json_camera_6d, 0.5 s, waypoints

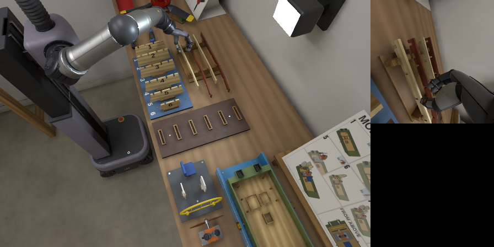R -8 -359 1044, 15 78 60, 93 -33 19, 21, tips 13 22 105, 18 56 105, 3 56 105, -10 57 102. Base. Camera 843, -4 -47 -88
{"arm": {"position": [-0.008, -0.359, 1.044], "rotation": [-0.346, -0.530, 0.774, 0.926, -0.325, 0.191], "gripper": 0.021, "thumb": [0.013, 0.022, 0.105], "index": [0.018, 0.056, 0.105], "middle": [0.003, 0.056, 0.105], "ring": [-0.010, 0.057, 0.102]}, "base": [0.000, 0.000, 0.000]}

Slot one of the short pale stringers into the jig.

{"arm": {"position": [-0.005, -0.342, 1.084], "rotation": [-0.323, -0.537, 0.780, 0.934, -0.314, 0.170], "gripper": 0.022, "thumb": [0.013, 0.023, 0.105], "index": [0.018, 0.056, 0.104], "middle": [0.003, 0.057, 0.105], "ring": [-0.010, 0.057, 0.102]}, "base": [0.000, 0.000, 0.000]}
